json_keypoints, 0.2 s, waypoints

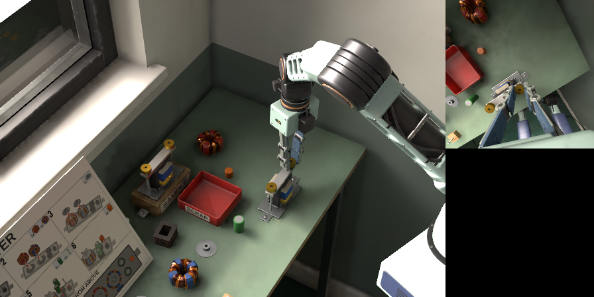R 477 60 863, 0 0 -100, 3 -100 0, 22. Camera -369 867 2120, 56 -40 -72, -61 -80 -3
{"arm": {"points": [476.4, 59.1, 982.8, 476.3, 80.8, 862.9, 477.3, 38.4, 862.7]}}

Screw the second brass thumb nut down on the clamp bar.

{"arm": {"points": [476.7, 59.1, 982.6, 477.5, 88.4, 862.7, 476.5, 30.8, 862.5]}}
